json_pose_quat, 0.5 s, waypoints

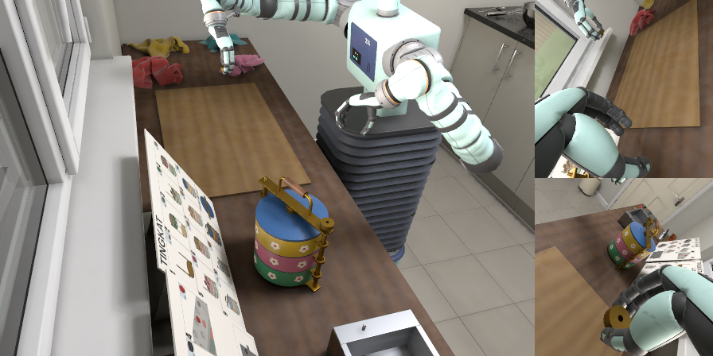R 563 53 290, 0 0 -100, -10 99 0, 21, tips 13 23 104, 18 56 105, 3 55 105. L 316 400 274, 6 -6 -100, -70 71 -9, 38, tips 13 -14 104, 18 -65 105, 4 -65 105. Base. Camera 770 1173 796, -24 -75 -62, -96 26 5
{"right": {"position": [0.563, 0.053, 0.290], "rotation": [0.001, 0.052, -0.999, -0.002], "gripper": 0.021, "thumb": [0.013, 0.023, 0.104], "index": [0.018, 0.056, 0.105], "middle": [0.003, 0.055, 0.105]}, "left": {"position": [0.316, 0.400, 0.274], "rotation": [0.015, -0.378, 0.925, -0.040], "gripper": 0.038, "thumb": [0.013, -0.014, 0.104], "index": [0.018, -0.065, 0.105], "middle": [0.004, -0.065, 0.105]}, "base": [0.000, 0.000, 0.000]}

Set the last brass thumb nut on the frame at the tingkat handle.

{"right": {"position": [0.552, 0.076, 0.289], "rotation": [0.002, 0.109, -0.994, -0.001], "gripper": 0.007, "thumb": [0.014, 0.036, 0.100], "index": [0.018, 0.048, 0.103], "middle": [0.004, 0.050, 0.103]}, "left": {"position": [0.316, 0.399, 0.274], "rotation": [0.017, -0.378, 0.925, -0.043]}, "base": [0.000, -0.001, 0.000]}
